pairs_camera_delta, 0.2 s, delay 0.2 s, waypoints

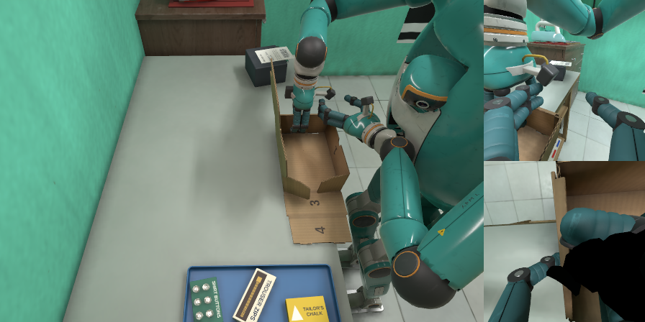R 156 -103 976, -3 65 76, 1 76 -65, 5, tips 0 -9 143, 12 13 146, -12 13 145. L 253 -157 917, -38 -59 71, 92 -29 25, 65, tips 0 42 146, 12 -40 146, -12 -40 147. Base. Camera 1500, 0 -65 -76

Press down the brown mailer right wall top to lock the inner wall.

R: position x=+1 y=+1 z=+1 rotation rx=+0.0 ry=-0.4 rz=+0.4 grip=-5 thumb thumb_x=+0 thumb_y=+6 thumb_z=-2 index index_x=+0 index_y=-3 index_z=-2 middle middle_x=+0 middle_y=-6 middle_z=-2 | L: position x=-2 y=+5 z=+6 rotation rx=+0.1 ry=+0.2 rz=+0.1 grip=+1 thumb thumb_x=+0 thumb_y=+0 thumb_z=+0 index index_x=+0 index_y=+0 index_z=+0 middle middle_x=+0 middle_y=+1 middle_z=+0 | base forward=+0 left=+0 turn_left=+0.0
